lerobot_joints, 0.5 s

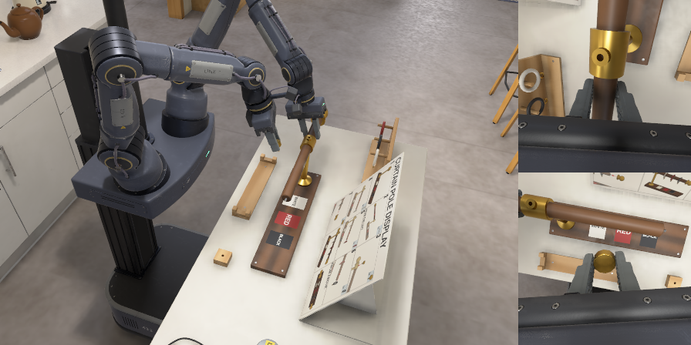R joints -19 19 18 107 -36 53 39, 436 -42 264, 33 10 -94, 26 -96 -1, 26. L joints -10 26 4 106 -39 40 -51, 500 145 173, 31 -2 -95, -95 0 -31, 27. Torso joints 579. Base. Camera 682 -939 1022, -22 69 -68, 94 33 3
{"right_j1.pos": -19.1, "right_j2.pos": 18.5, "right_j3.pos": 17.8, "right_j4.pos": 106.8, "right_j5.pos": -36.1, "right_j6.pos": 53.0, "right_j7.pos": 38.6, "right_grip.pos": 24, "left_j1.pos": -10.1, "left_j2.pos": 26.4, "left_j3.pos": 4.4, "left_j4.pos": 106.3, "left_j5.pos": -39.2, "left_j6.pos": 40.2, "left_j7.pos": -50.7, "left_grip.pos": 25, "t1.pos": 578.7, "forward.pos": 0.0, "left.pos": 0.0, "turn_left.pos": 0.0}

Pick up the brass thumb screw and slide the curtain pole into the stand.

{"right_j1.pos": -19.1, "right_j2.pos": 18.5, "right_j3.pos": 17.8, "right_j4.pos": 106.8, "right_j5.pos": -36.0, "right_j6.pos": 52.9, "right_j7.pos": 38.5, "right_grip.pos": 0, "left_j1.pos": -10.6, "left_j2.pos": 26.6, "left_j3.pos": 4.6, "left_j4.pos": 106.1, "left_j5.pos": -39.2, "left_j6.pos": 40.6, "left_j7.pos": -50.2, "left_grip.pos": 58, "t1.pos": 578.8, "forward.pos": 0.1, "left.pos": 0.1, "turn_left.pos": 0.0}
